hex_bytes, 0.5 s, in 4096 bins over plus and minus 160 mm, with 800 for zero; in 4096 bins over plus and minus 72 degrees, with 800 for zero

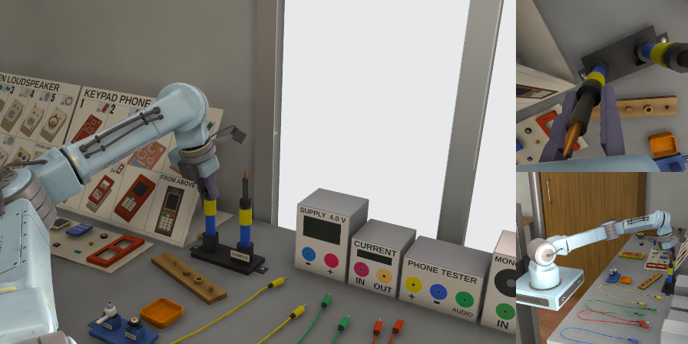R -86 422 1020, 24 94 24, 73 0 -69, 22. Camera 568, 1 35 94, 100 -2 0

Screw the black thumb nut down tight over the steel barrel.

7C67E37E56F1809AC1D25
